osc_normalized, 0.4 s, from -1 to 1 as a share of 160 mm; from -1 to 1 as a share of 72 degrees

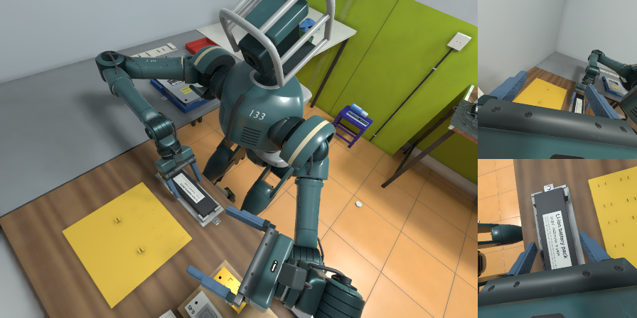R 329 11 37, -3 56 -83, 100 3 -2, 80. L 453 252 306, 28 -95 -16, -96 -29 2, 110. Base. Camera 567 331 715, -52 -34 -78, -70 70 16

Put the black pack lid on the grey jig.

[0.002, -0.103, 0.295, 0.000, 0.000, 0.000, -0.46, 0.000, 0.000, 0.000, 0.000, 0.000, 0.000, -1.00, 0.000, 0.000, 0.000]
